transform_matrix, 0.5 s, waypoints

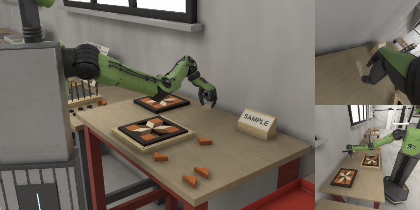R 408 -673 76, -6 -2 -100, -52 -85 5, 18, tips 15 24 124, 15 70 125, 6 45 63, -10 42 56. Base. Camera -1226 -376 683, 94 -3 -34, -5 -100 -4
matrix: 0.852 -0.520 -0.063 0.408 -0.522 -0.853 -0.019 -0.673 -0.044 0.049 -0.998 0.076; gripper: 0.018; thumb: 0.015 0.024 0.124; index: 0.015 0.070 0.125; middle: 0.006 0.045 0.063; ring: -0.010 0.042 0.056
base: 0.000 0.000 0.000

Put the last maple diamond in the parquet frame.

matrix: 0.979 -0.182 -0.093 0.449 -0.187 -0.981 -0.050 -0.588 -0.082 0.067 -0.994 0.088; gripper: 0.003; thumb: 0.016 0.040 0.120; index: 0.017 0.055 0.122; middle: 0.006 0.045 0.062; ring: -0.010 0.043 0.056
